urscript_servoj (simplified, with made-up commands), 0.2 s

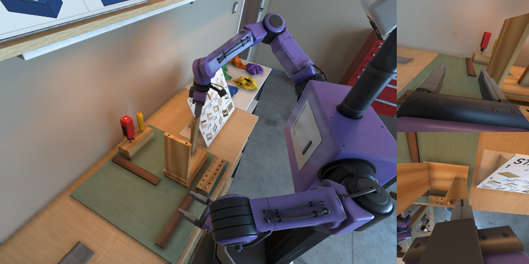R joints 131 37 47 104 -38 -82 74, 498 -176 296, 2 0 -100, -2 -100 0, 4. L joints 92 19 13 115 -82 125 111, 466 166 129, 95 -32 0, -32 -95 0, 72. Torso joints 845. Base. Camera 425 537 874, 6 -71 -70, -98 -17 9
right: servoj([2.2923, 0.6417, 0.8201, 1.8186, -0.6705, -1.4253, 1.2965])
right: rq_move(243)
left: servoj([1.6012, 0.3384, 0.2197, 2.0095, -1.4257, 2.1900, 1.9438])
left: rq_move(61)
set_torso([0.845])
set_base([0.000, 0.000, 0.0000])

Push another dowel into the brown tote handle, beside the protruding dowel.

right: servoj([2.2804, 0.6440, 0.8099, 1.8307, -0.6813, -1.4040, 1.3015])
right: rq_move(244)
left: servoj([1.5985, 0.3373, 0.2200, 2.0060, -1.4250, 2.1892, 1.9456])
set_base([0.000, 0.000, -0.0006])
